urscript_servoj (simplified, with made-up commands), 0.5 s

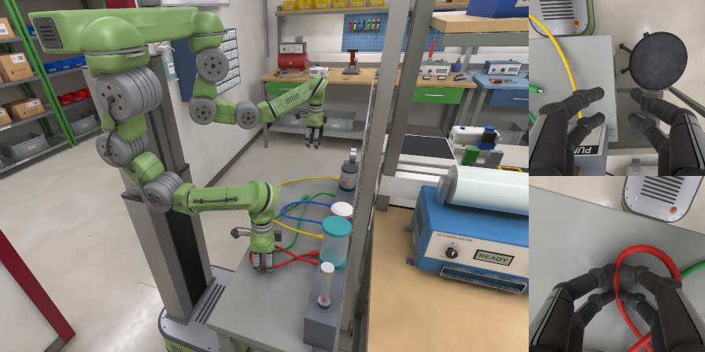R joints -2 -28 50 82 132 131 28, 403 -188 19, 0 -1 -100, -28 96 -1, 3, tips 19 -9 146, 18 10 145, -18 9 146, -18 -10 145. L joints 34 -20 84 49 121 147 -6, 417 422 149, 0 0 -100, 6 100 0, 31, tips 19 24 147, 18 -23 147, -18 -23 147, -18 24 147. Torso joints 817. Base. Camera 636 -713 681, -33 79 -52, 93 35 -5
right: servoj([-0.0317, -0.4901, 0.8724, 1.4328, 2.3043, 2.2865, 0.4881])
right: rq_move(250)
right: set_thumb([0.019, -0.009, 0.146])
right: set_index([0.018, 0.010, 0.145])
right: set_middle([-0.018, 0.009, 0.146])
right: set_ring([-0.018, -0.010, 0.145])
left: servoj([0.5883, -0.3562, 1.4574, 0.8529, 2.1113, 2.5596, -0.1103])
left: rq_move(192)
left: set_thumb([0.019, 0.024, 0.147])
left: set_index([0.018, -0.023, 0.147])
left: set_middle([-0.018, -0.023, 0.147])
left: set_ring([-0.018, 0.024, 0.147])
set_torso([0.817])
set_base([0.000, 0.000, 0.0000])

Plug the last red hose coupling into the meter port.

right: servoj([-0.0274, -0.5759, 0.7962, 1.6165, 2.2762, 2.3277, 1.0126])
right: rq_move(255)
right: set_thumb([0.019, -0.004, 0.144])
right: set_index([0.018, 0.005, 0.143])
right: set_middle([-0.018, 0.002, 0.143])
right: set_ring([-0.018, -0.003, 0.143])
left: servoj([0.5878, -0.3543, 1.4558, 0.8522, 2.1116, 2.5590, -0.1094])
left: rq_move(193)
left: set_index([0.018, -0.024, 0.147])
set_base([0.000, 0.000, -0.0001])
